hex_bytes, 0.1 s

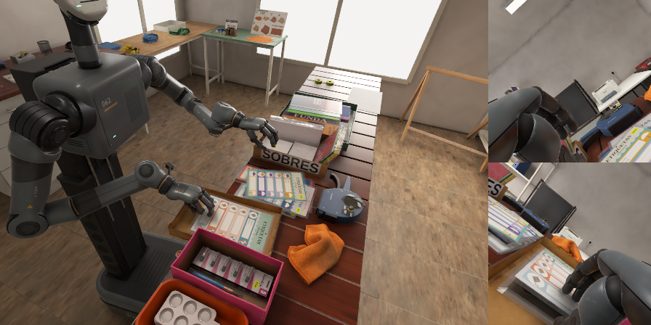R -104 687 590, 42 90 -13, 85 -44 -28, 30, tips 17 23 123, 26 70 125, 6 70 124, -13 40 66. L 117 580 837, 60 76 -26, -70 65 30, 30, tips 17 -23 124, 26 -70 125, 6 -70 125, -13 -40 67. Base. Camera 1662, 3 63 78, 100 -4 0

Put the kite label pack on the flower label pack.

8057CD7F5846804800B03800800800800800800800800800800800800800800800800800800AF1800800800800800800800800800800800800800800800
